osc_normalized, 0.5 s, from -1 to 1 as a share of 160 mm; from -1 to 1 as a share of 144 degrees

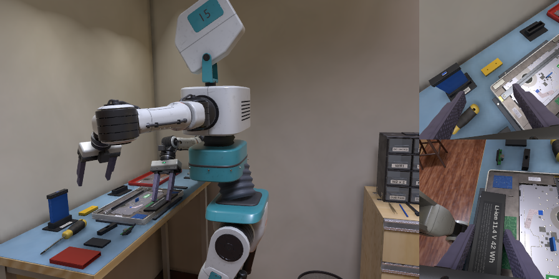R 282 38 39, -8 58 -81, 99 -2 -12, 55. L 440 241 169, 48 -31 -82, -52 -85 1, 90. Base. Camera -278 1112 449, 30 -94 -14, -95 -30 -2

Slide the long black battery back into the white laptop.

[0.000, 0.000, 0.000, 0.000, 0.000, 0.000, 0.29, -0.003, -0.011, 0.012, 0.002, -0.003, -0.024, -0.40, 0.000, 0.000, 0.000]
